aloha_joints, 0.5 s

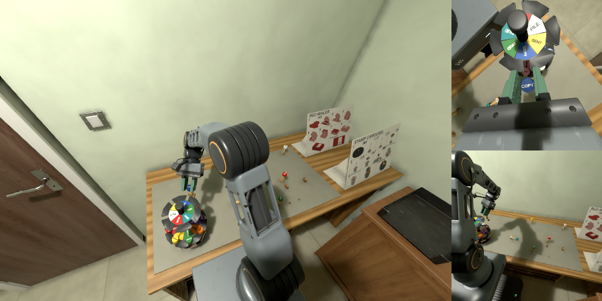R joints -9 26 101 25 86 32, 413 138 240, -55 34 -77, 52 85 0, 24. Torso joints 578. Base. Camera 18 136 764, 70 -27 -66, -37 -93 0
[-0.163, 0.459, 1.755, 0.435, 1.497, 0.551, 0.26, 0.578, 0.000, 0.000, 0.000]

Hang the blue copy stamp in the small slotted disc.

[-0.192, 0.416, 1.821, 0.454, 1.458, 0.555, 0.00, 0.578, 0.000, 0.000, 0.000]
